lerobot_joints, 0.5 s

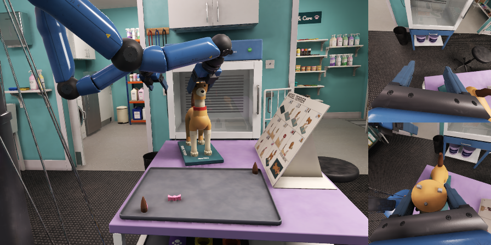R joints -8 40 61 47 -100 96, 629 19 303, -13 71 -69, 98 18 0, 71. L joints -6 0 118 -40 -87 -132, 519 317 295, 47 60 -64, 79 -62 0, 73. Torso joints 841. Base. Camera 286 -963 393, 26 94 -22, 96 -28 -4
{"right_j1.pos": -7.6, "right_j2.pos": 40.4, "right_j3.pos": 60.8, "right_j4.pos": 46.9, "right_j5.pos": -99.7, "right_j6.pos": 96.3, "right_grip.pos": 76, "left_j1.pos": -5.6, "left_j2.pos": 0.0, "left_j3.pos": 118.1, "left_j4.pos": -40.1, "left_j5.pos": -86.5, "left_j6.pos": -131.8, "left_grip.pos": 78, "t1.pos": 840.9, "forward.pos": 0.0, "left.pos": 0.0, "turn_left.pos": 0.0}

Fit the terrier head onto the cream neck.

{"right_j1.pos": -7.5, "right_j2.pos": 40.4, "right_j3.pos": 60.6, "right_j4.pos": 46.8, "right_j5.pos": -99.6, "right_j6.pos": 96.2, "right_grip.pos": 91, "left_j1.pos": -5.6, "left_j2.pos": -0.1, "left_j3.pos": 118.2, "left_j4.pos": -40.1, "left_j5.pos": -86.5, "left_j6.pos": -131.8, "left_grip.pos": 78, "t1.pos": 840.9, "forward.pos": 0.0, "left.pos": 0.1, "turn_left.pos": 0.0}
